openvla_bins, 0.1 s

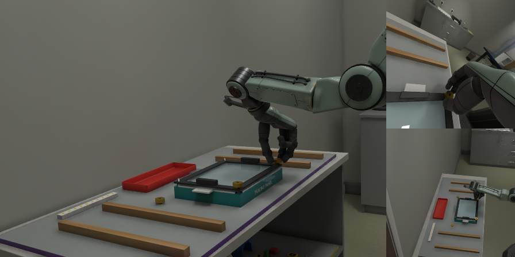R 249 85 1288, 6 99 15, 89 -12 44, 24, tips 19 34 148, 31 78 150, 9 77 150, -13 49 80. Base. Camera 370, -6 -99 -15

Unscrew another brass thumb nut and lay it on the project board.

128 128 128 128 122 127 40 128 129 128 128 127 128 128 126 128 128 128 128 128 128 128
